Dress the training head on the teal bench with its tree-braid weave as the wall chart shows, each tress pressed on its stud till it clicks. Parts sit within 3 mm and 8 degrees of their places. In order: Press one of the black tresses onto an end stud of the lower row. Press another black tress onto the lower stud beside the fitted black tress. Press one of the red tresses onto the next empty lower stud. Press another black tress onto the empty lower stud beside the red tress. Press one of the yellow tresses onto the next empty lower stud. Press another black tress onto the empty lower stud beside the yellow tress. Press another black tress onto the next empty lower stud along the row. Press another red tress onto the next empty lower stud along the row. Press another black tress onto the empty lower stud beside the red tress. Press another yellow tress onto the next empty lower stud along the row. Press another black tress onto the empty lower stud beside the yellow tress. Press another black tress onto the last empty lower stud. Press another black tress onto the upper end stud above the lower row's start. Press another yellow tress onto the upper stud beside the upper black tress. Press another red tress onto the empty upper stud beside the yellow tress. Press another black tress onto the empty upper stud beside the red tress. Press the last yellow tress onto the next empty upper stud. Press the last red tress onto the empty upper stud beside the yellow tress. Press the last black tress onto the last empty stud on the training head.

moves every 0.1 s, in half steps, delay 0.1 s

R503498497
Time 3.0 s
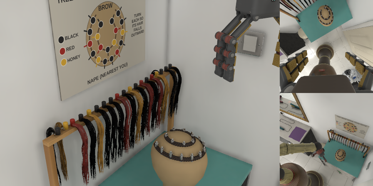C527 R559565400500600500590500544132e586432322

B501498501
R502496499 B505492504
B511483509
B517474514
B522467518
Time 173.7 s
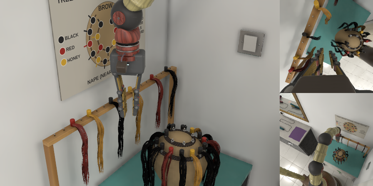C527 R491616455500600500600500496020e558473420

R409472500498428501500
R418484500501442502500
R436494500501462502500
R453500498500478503500
R476502500500490503500
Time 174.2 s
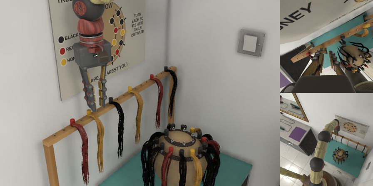C527 R468610454501600500586499551020e548481419

R490500501
hold
R502496499
hold
hold
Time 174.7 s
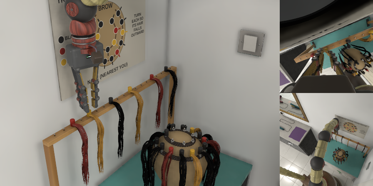C527 R464611454500600500583500555020e546484419

R503496500
hold
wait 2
R504500499
R503504500
R503510500
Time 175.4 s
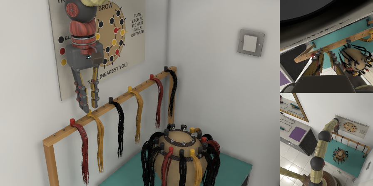C527 R464612454500600500583500555020e546484419

R503510500
R504510499
R504508499
hold
hold
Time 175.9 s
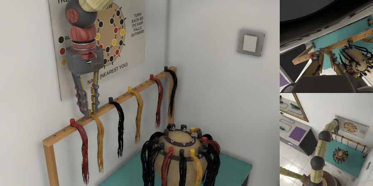C527 R464615454500600500583500555020e545486419

R503496500
R503496500500500500480
hold
R503496500
hold
hold
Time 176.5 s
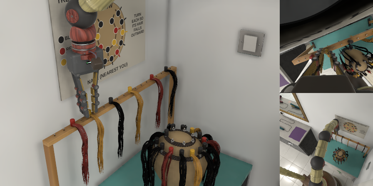C527 R464615454500600500583500555020e544487420

hold
hold
hold
hold
hold
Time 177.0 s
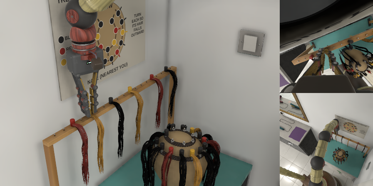C527 R464615454500600500583500555012e544487420

hold
hold
R504490499
R506482498
R509470495
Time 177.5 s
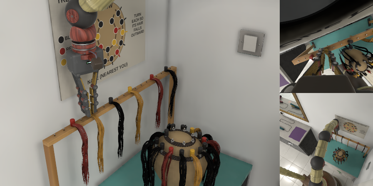C527 R464615454500600500583500555011e545486420

R518466490
R538472477500502500500
R559484467500510500500
R577500470499536498500
R585512481499564498500
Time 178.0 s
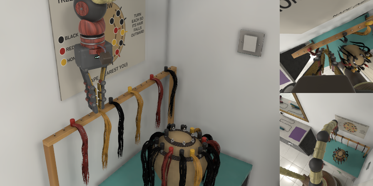C527 R472610449499600501586500551011e550478417

R591522492499586498500
R590524496500594500500
R590524493500594500500
R592524486500594500500
R593524482499594498500
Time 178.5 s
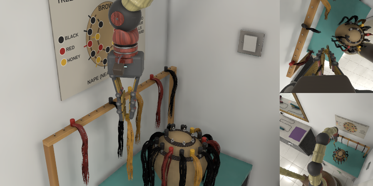C527 R494616447499600500598501478011e558470416

R593524479499592498500
R589524477500590500500
R585524481502584499500
R575526503502562499500
R564530524499536498500
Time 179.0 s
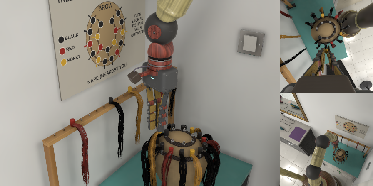C527 R516623442500600500554500416011e566466416

R545530533500516500500
R531530526500508500500
R515518514
R508510503
R504504499
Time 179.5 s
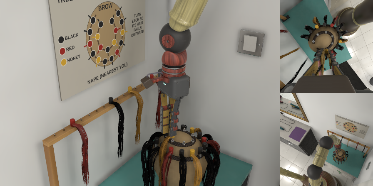C527 R524630449500600500544500410011e567470422

R504502499
R503500500
R504500502
R503504500
R503506500
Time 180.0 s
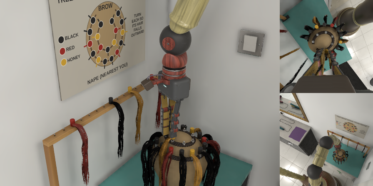C527 R524632449500600500544500410011e567471422

hold
R503500500
hold
hold
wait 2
R503502500
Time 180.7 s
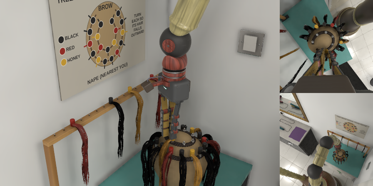C527 R524633449500600500544500410011e566472423

R503506500
R504510502
R504512502
R504514502
R503512500
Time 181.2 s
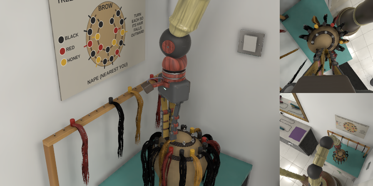C527 R524634448500600500544500410011e566472423

R504504502
R504496502
R504494502
R504490502
hold
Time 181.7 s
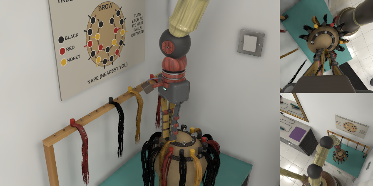C527 R524634448500600500544500410011e566472423

hold
R504496499
hold
hold
hold
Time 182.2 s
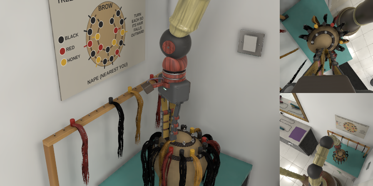C527 R524634448500600500544500410011e566472423

R503496500
hold
hold
hold
R503496500500500500510
R503496500500500500505
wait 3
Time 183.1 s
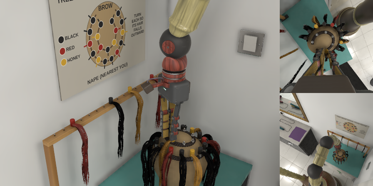C527 R524634448500600500544500410016e566472423

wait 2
R503488500
R503478500
R494464500500498500500
R480456499500492500503
R451456495500476500500
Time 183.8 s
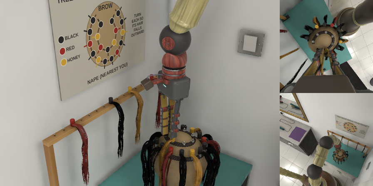C527 R524630448500600500544500410017e567470422

R425460491500456500500
R404464488500436500500
R396466488500422500500
R393466487500412500500
R394464489498408501500
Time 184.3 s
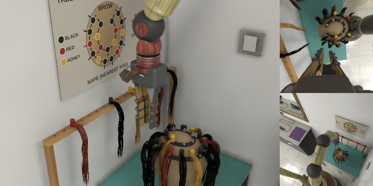C527 R504621446500600501577500436020e562469417

R396464488498406501500
R397464489498406501500
R396466490498410501500
R397468492498416501500
R406478492500428503500
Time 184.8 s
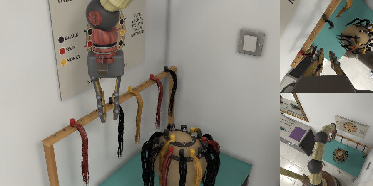C527 R476613443501600500599499512020e551476414

R416488492500444503500
R434496494501462502500
R452500497501476502500
R473502497
R489500499
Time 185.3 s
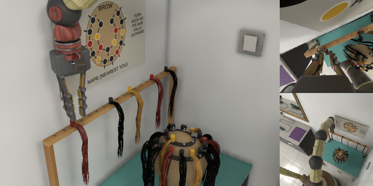C527 R456611441501600500584499554020e541486412

hold
hold
hold
hold
hold
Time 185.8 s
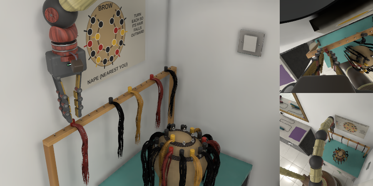C527 R454611441500600501583500555020e541488412

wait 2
R504500499
R504504499
R504508499
R503510500
R503510500
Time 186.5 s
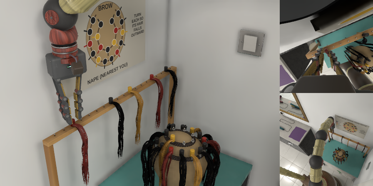C527 R454613441500600501583500555020e540488412

R504510499
R504504499
hold
hold
R503496500498500501480
hold
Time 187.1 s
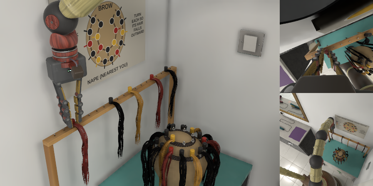C527 R454615441500600500583500555020e540490412

R503496500500500500500
hold
R504496499
hold
hold
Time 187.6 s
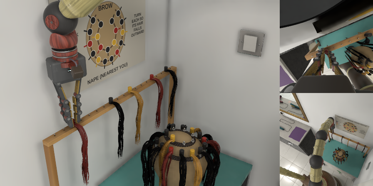C527 R454615441500600500583500555012e539490413

hold
hold
hold
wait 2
R504490499
R504482499
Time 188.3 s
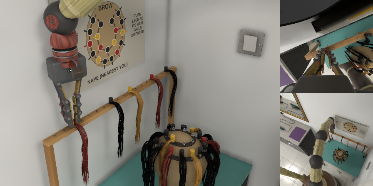C527 R454615441500600500583500555012e539490413

R509470495
R518466490
R540472476
R565484464500502500500
R591498468500512500500
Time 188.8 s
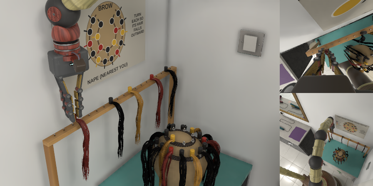C527 R457610439500600500583500555012e543484411

R609506482499524498500
R624516495499532498500
R630520500499536498500
R633524500499538498500
R635522499499538498500
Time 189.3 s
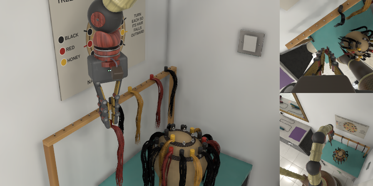C527 R484613435499600500593501537012e555470409

R636522497500538497500
R635520496502538499500
R629520496502536499500
R622518497499534498500
R606518503499530498500
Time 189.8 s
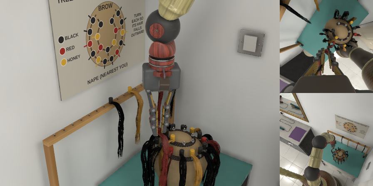C527 R517620434499600501600501505012e569462411

R586520513500524497500
R550524530500516497500
R518528545502510499500
R500528543
R496526532500502500500
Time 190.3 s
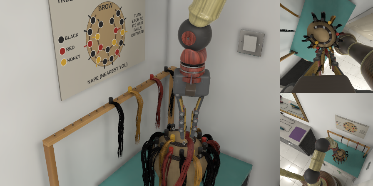C527 R535626440500600500599500486012e573463417

R499516517
R502510506
R504502502
R504500499501500502500
R503500500
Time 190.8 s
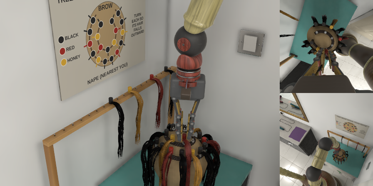C527 R534631444500600500599500485012e571467421

R501502502
R501504502
R503506500
R504504499
hold
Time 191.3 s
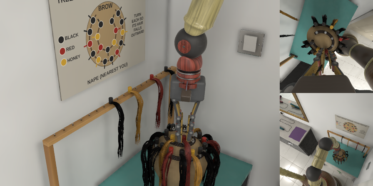C527 R533632444500600500599500485012e571468421

hold
hold
hold
R503496500
hold
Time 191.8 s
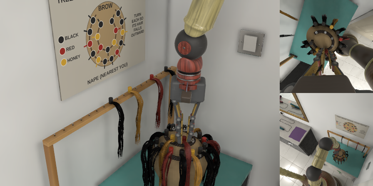C527 R534633444500600500599500485012e570469421

hold
hold
hold
hold
hold
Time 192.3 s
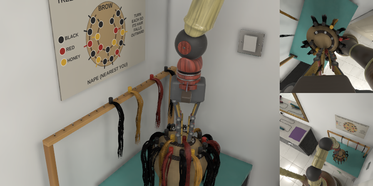C527 R534633444500600500599500485012e570469421

hold
hold
R503502500
R503508500
R504512502
